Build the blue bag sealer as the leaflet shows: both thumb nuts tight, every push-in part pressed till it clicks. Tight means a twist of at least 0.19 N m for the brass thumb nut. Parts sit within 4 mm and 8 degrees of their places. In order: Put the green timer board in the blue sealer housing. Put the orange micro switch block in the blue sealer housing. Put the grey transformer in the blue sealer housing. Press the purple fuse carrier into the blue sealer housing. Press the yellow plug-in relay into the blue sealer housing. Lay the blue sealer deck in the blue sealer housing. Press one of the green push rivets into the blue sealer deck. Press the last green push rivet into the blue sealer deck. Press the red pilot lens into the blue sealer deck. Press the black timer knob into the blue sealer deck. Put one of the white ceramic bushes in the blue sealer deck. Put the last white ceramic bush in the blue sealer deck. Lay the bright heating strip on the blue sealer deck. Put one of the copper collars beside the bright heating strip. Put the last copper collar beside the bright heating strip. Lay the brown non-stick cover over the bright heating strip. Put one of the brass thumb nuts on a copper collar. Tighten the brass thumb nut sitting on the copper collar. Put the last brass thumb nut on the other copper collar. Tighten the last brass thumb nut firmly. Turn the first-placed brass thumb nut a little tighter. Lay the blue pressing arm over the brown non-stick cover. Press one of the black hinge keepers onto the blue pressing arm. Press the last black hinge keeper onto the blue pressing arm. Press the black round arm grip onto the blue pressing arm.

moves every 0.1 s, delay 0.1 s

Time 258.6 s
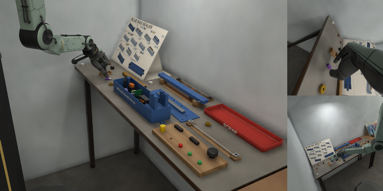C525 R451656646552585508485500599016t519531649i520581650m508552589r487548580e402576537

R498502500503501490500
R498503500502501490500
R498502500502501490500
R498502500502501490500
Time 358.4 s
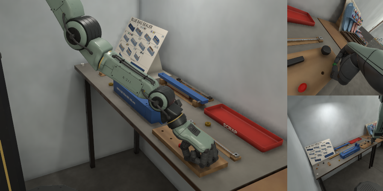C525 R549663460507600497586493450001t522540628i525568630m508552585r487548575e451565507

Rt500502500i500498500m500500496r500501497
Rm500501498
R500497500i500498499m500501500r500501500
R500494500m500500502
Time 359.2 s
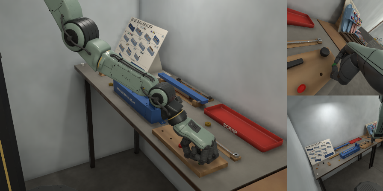C525 R549659460507600497586493450002t522540629i524568631m508553582r487550572e448567508

R486482515500506500500
R478489523500508500500
R472493529500510500500t501503498i501497498m500500499
R468492534500512500500t501504498i501496498m500500498r500501498
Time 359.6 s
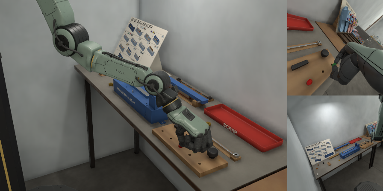C525 R544652466507600496582492444002t522540629i524568631m508553582r487550572e437574516

R465493538500514501500m500501497
R465493539500515501500t500504498m500501497r500501497
R466492539500515500500m500501497r500501497
R467492540500515500500
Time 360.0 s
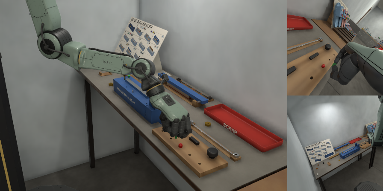C525 R529648482506600494569492428002t522540628i525568631m508554579r487551570e419580527

R468492541500515501500
R470492542500516501500
R472491542500517501500
R475491542500517501500
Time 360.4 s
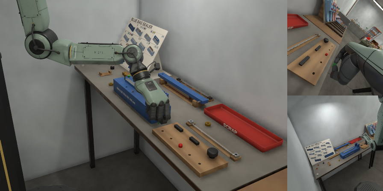C525 R514643500506600492550491414002t522540628i525568631m508554577r486551568e407582533

R479491542500517502500
R483491541501518502500
R487490541501518501500
R490490540501518501500
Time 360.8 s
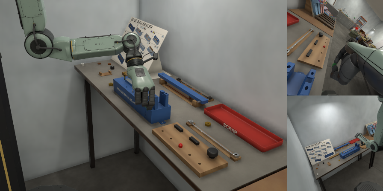C525 R504639518504600491526490404002t522540628i525568631m508554577r486551568e406582534

R492493540501518502500
R495498539500518502500
R497506535500516502500
R499517527501513502500
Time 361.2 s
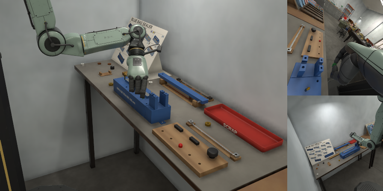C525 R500636535501599490499490401002t522540628i525568631m508554577r486551568e416581539

R500523517501509501500
R500520507
R500513502
Rt501503499m500500499
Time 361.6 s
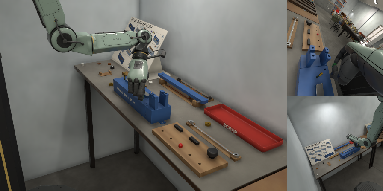C525 R500644543499599490485490402002t522540628i525568631m508554577r486551568e423579544

R500501500t501502499i500498499m500500501r500500501
Rm500499502r500499502
Rm500499504r500499503
Rm500499504r500499503
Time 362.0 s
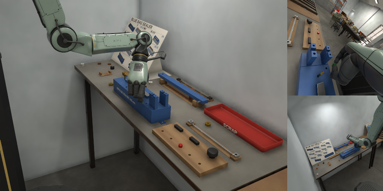C525 R500646543499600490485490402002t522540628i524568631m508554577r486551569e424579544

hold
hold
R507500504500500501500
R514501508
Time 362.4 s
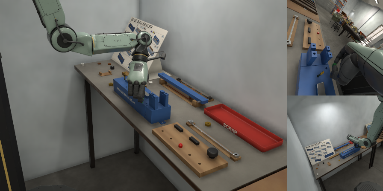C525 R500646543499600490485490402001t523540628i524568631m508553581r487550572e423579544

R513503508m500500501r500499501
R507505505
R502504502
R499503500
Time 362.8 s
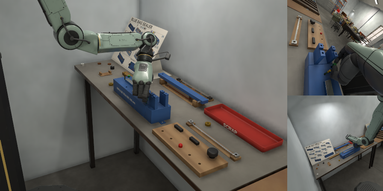C525 R504647546498599490485490402001t523540628i524568631m508553582r487549572e429577547

R500504500
R500504500
R501504500
R500504500
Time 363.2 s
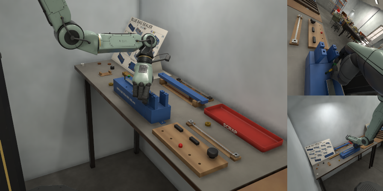C525 R504649546498600490485490402001t523540628i524568631m508553582r487549573e430577547

hold
hold
Rt500502500i501496499m500500499r500501499
Ri501496498m500500498
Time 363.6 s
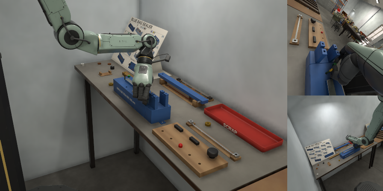C525 R504649546498600491485491401001t523540628i524568631m508553582r487549573e430577547

Rt500503499m500501497r500501498
Ri501495498m500500497r500501497
R499502500499499501500m500500497
Rm500501497r500501497
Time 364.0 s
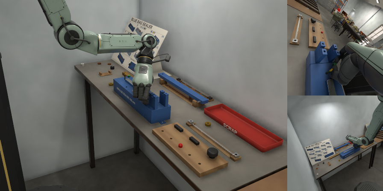C525 R504649546498600491485491401001t522541628i525568631m509553579r486551571e430577547

hold
hold
R499500500
R499497500
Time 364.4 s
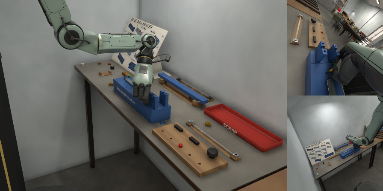C525 R504649546498600491486491401002t522541628i525568631m509554576r486552568e430577547

R500495501
R500494501t500503499i500497498
R500496500t501502500i500498499m500499502r500499502
Rm500499504r500499503
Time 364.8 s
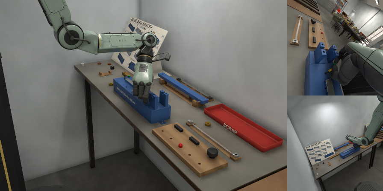C525 R504647546497600491486490401002t522540628i525568631m509554576r486552568e429577547

Rr500499504
Rm500500503r500499503
hold
hold
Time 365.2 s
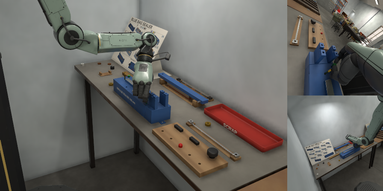C525 R504647546497600490486490401002t523540629i525568631m508553580r487550571e429577547

R500500499503501500500
R500501499505501500500
R499501498505500500500
R499501499503500500500
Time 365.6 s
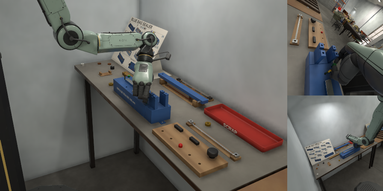C525 R504647546497600494485494401002t523540629i525568631m508553581r487550572e429577546

R500502500
R501503500
R500503500
R500503500
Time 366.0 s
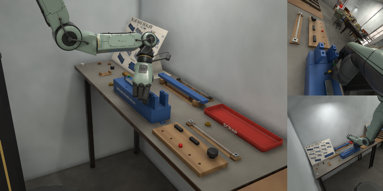C525 R504648546497600497485497401002t523540629i525568631m508553581r487550572e428577545

R500504500501500500500
R500504500
R499504500500500500500
Rt500503499i500498499
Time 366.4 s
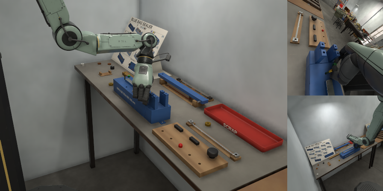C525 R504649546497600498485497401002t523540629i525567630m508553581r487550572e428577545

Rt500504498i500497499m500500499r500500499
Rm500500498r500501498
Rt500504499m500500497r500501497
Rm500500497
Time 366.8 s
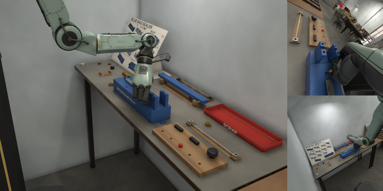C525 R504649546498600497485497401001t522540628i525568630m509553580r487550571e428577545

R500502500m500501497r500501498
Rr500501498
hold
R500500500
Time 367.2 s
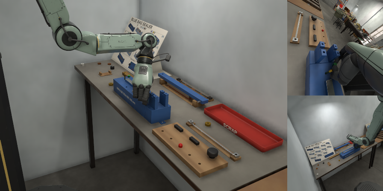C525 R504649546498600497485497401002t522540628i525568630m509554577r486551568e428577545

R499497500
R499496500
R500495500t500503499r500500501
R500496500t500502499i500498499m500499502r500499502
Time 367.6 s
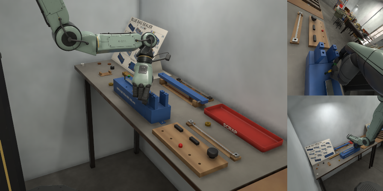C525 R504648546497600498485497401002t522540628i524568631m509554576r486552568e428578545

Rm500499504r500499503
Rr500499503
Rm500499503r500499503
hold
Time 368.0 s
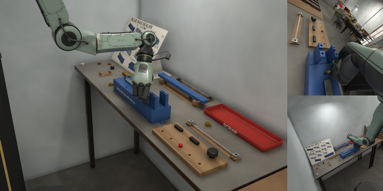C525 R504647546497600497485497401002t522540628i524568631m509553580r487551570e428578545

hold
R500501500500500498500
R501502500500499496500
R500503500500499497500
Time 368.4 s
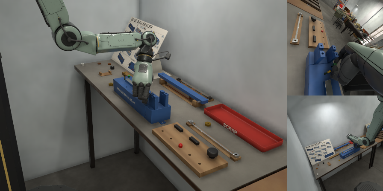C525 R504648546499600498485497401001t522540628i524568631m509552581r487550572e427578545

R499504500
R500504500
R500503500
R500503500
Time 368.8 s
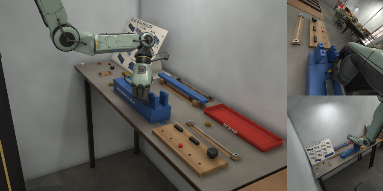C525 R504649546501600497486498401001t522540628i524568631m509552581r487550572e426578544

R500503500
R500502500
hold
hold
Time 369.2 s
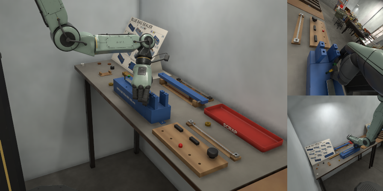C525 R504650546501600498486498401001t522540628i524568631m509552581r487550572e426578544

hold
hold
R500502500t500501500i500499500
R500503500t499500500i500499500
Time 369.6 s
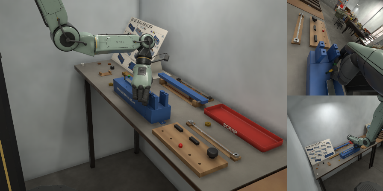C525 R504650546501600498486498401001t522540628i524568631m509552581r487550572e426578544

Rt500499500i500501500
hold
Rt501498500i500502500
Ri500502500
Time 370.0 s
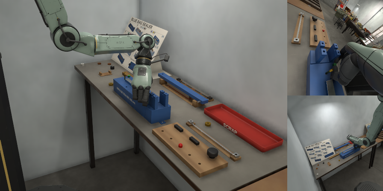C525 R504651546501600498486498401003t521539628i524569631m509552581r487550572e426578544

Rt500494501i499504500
hold
R500497501t500493500
R500492502t501497500i501497499m499500509r500499508
